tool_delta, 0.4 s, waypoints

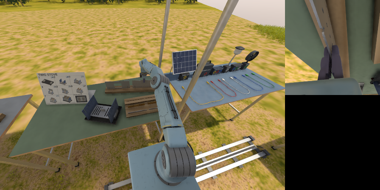R 16 620 796, 0 100 4, 7 4 -100, 3. Base. Camera 742, 0 72 69, 100 0 0

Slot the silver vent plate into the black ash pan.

R499499469501500500497 B500500500
